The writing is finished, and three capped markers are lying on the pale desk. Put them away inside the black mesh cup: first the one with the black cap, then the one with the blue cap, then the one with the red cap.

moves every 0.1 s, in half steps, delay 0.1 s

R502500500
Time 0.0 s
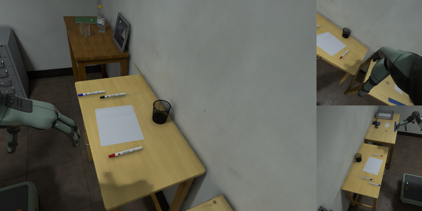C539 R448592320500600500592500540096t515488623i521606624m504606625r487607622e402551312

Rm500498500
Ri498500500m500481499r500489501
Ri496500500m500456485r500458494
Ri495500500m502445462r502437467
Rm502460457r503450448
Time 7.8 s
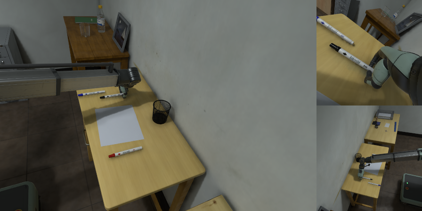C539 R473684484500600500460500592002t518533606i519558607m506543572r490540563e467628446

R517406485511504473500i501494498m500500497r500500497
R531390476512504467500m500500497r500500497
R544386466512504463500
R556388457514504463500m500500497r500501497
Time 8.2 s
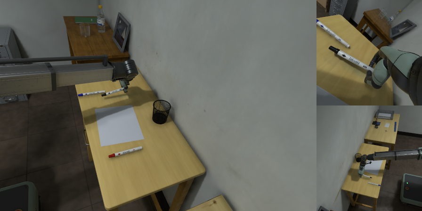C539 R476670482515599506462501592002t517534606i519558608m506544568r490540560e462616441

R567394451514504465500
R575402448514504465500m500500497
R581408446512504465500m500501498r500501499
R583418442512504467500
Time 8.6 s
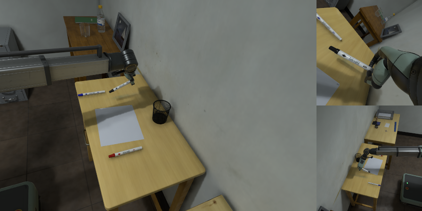C539 R487651475536592512464501593002t517534606i519558608m506544565r490541557e461601430

R587422438512502467500
R591430437514502467500
R596434435514504465500
R600444431514504463500
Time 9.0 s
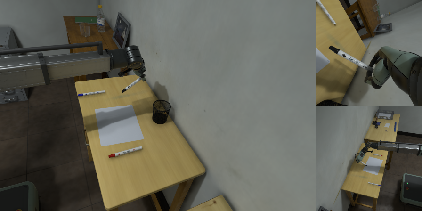C539 R503637465554582518466502594003t517534606i519558608m506545563r490542556e466592419

R602450431514504463500
R604460429514504461500
R602468431514506461500
R589482439514506461500
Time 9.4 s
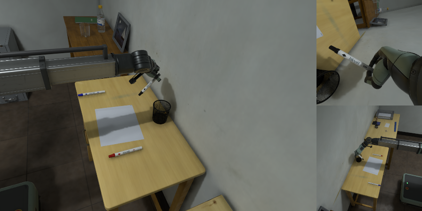C539 R521627453571567523468501595003t517534606i519558608m506545563r490542556e473590406

R575490450512504465500
R554500463509504472500
R535500476507502480500
R517502487
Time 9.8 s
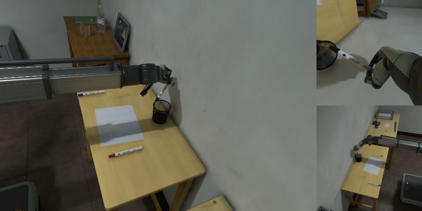C539 R535624444584548525471501596002t517534606i519558608m506545563r490542556e479595397

hold
hold
hold
hold
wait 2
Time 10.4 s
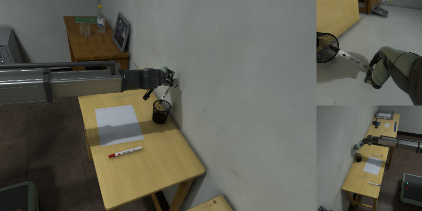C539 R538624442586544526471500596002t517534606i519558608m506545563r490542556e480598395

R500500502
hold
hold
R500498500
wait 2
R500506500500500498500
R500518500
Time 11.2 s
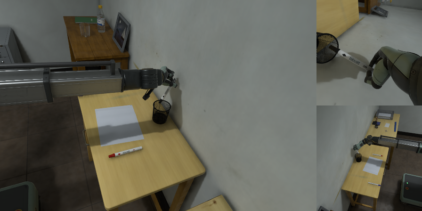C539 R537624443586544526471500596002t517534606i519558608m506545563r490542556e480598395

R500540502502500496500
R500562502502500496500
R500582502502500496500
R500598500500500496500t501504498i501493496m500501499r500501499
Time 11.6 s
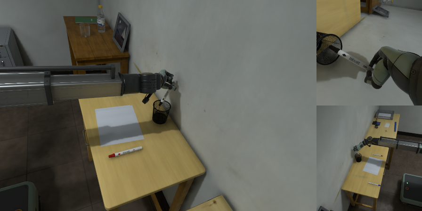C539 R537630443587542526471500596002t517534606i519558608m506545563r490542556e480603395

R502594500500500496500
R502582500500500496500
R502560500
R500542500
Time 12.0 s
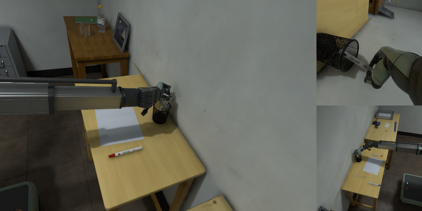C539 R538646443588540526471500596003t518534606i518558607m506545562r490543555e479618396

R500526500
hold
R502504500502500498500t500502499i501497498
R502500500t501500500i500499500
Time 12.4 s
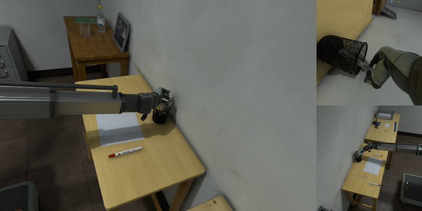C539 R538652443588540526471500596003t518534606i518558607m506545562r490543555e479624396

R504500500t500499500i500501500
hold
Rt500498500i500501500
Rt500498500i500501499
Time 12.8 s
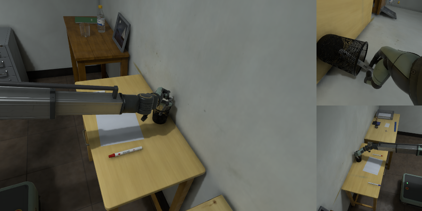C539 R538652444588539526471500596005t518533606i518560608m506545562r490543555e480624396

Rt500494501i499506499m500500501r500499501
Rt500492500i499509500m500499505r500499505
Rt499494500m500499506r500499506
Rm500500506r500499505
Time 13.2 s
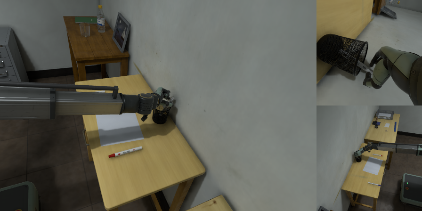C539 R538652444588539526471500596014t518527607i518565607m506545564r490542557e480625396

R500498498m500500506r500499505
Ri500501500m500499505r500499504
Rm500499504r500499503
hold
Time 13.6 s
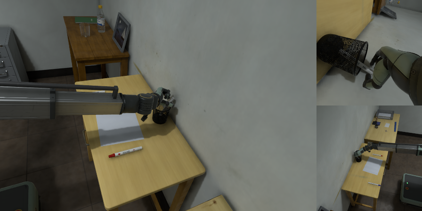C539 R538652443588539526471500596018t517524606i517569608m506544572r490541564e480624396

Rr500500501
hold
R498498498498500502500
R492492498498500506500
R482484497495500512500
R464474502493498522500
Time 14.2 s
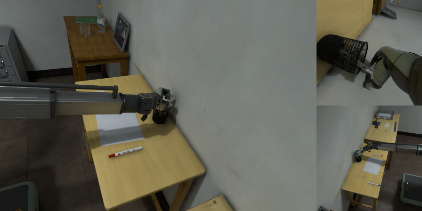C539 R538652443588540526471500596018t517524606i517570608m506544574r490540566e480624395

R443470509488498529500
R419470522486496537500
R400478531486496539500
R390484542486496539500
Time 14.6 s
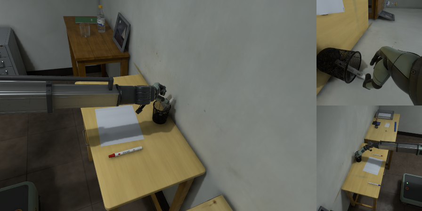C539 R529648445580554525470501595018t517524606i517570608m506544574r490540566e475614397

R387494548486496537500
R387502554486496535500
R387510556488498535500
R389514558488498533500
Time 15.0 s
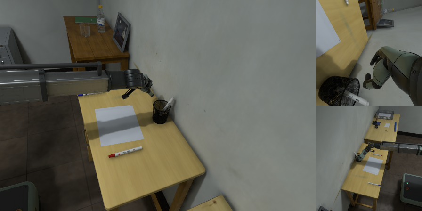C539 R509648452566573521468502595018t517524606i517570608m506544574r490540566e465606406

R391516560488498531500
R393522561488496531500
R393526561488496531500
R395530561490496532500
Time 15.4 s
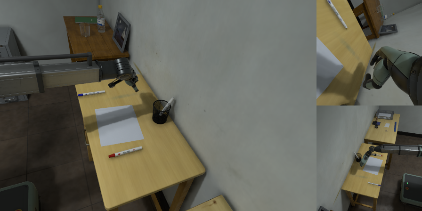C539 R489651463550585516466502594018t517524606i517570608m506544574r490540566e455604417

R397534559488496531500
R397538561488496531500
R399544559488496533500
R401550559488498535500
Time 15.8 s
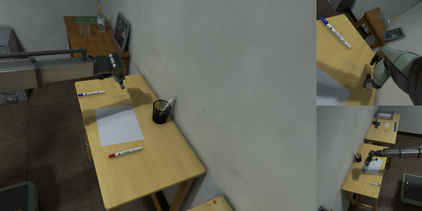C539 R470657473533594511464502593018t517524606i517570608m506544574r490540566e446606429

R409556553488498537500
R421556548488496535500
R438552537488496531500
R459542524491498526500
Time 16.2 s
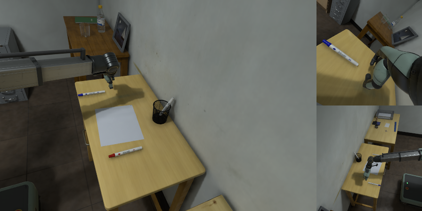C539 R453667483513599504462501593018t517524606i517570608m506544574r490540566e442613441

R473528515495498518500
R488514507497500510500
hold
R500500500500500502500
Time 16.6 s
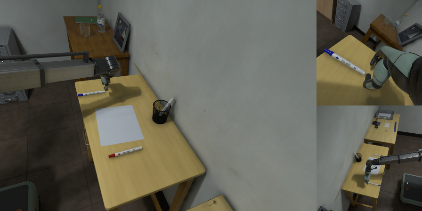C539 R447673487501600500461500592018t517524606i517570608m506544574r490540566e442618446

hold
hold
R494508496
R488520493
